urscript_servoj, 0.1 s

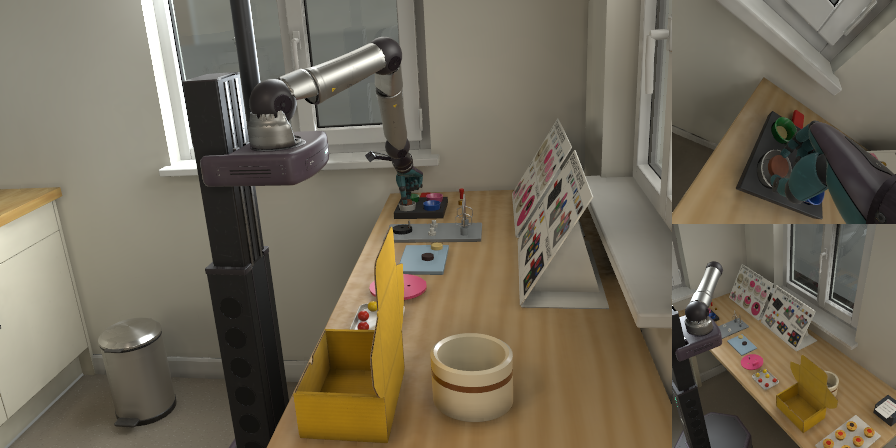R joints -49 78 25 78 17 -7 -56, 262 567 57, 0 0 -100, 8 100 0, 16, tips 15 25 124, 15 69 125, 6 44 69, -10 41 61, -22 40 55. Torso joints 911. Base. Camera 692 -1524 719, -30 90 -32, 96 28 -10
servoj([-0.8467, 1.3687, 0.4304, 1.3687, 0.2947, -0.1232, -0.9757])
rq_move(212)
set_thumb([0.015, 0.025, 0.124])
set_index([0.015, 0.069, 0.125])
set_middle([0.006, 0.044, 0.069])
set_ring([-0.010, 0.041, 0.061])
set_little([-0.022, 0.040, 0.055])
set_torso([0.911])
set_base([0.000, 0.000, 0.0000])

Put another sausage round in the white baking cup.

servoj([-0.8469, 1.3699, 0.4300, 1.3681, 0.2948, -0.1222, -0.9754])
rq_move(252)
set_thumb([0.015, 0.027, 0.124])
set_index([0.015, 0.067, 0.125])
set_middle([0.006, 0.044, 0.068])
set_little([-0.021, 0.040, 0.055])
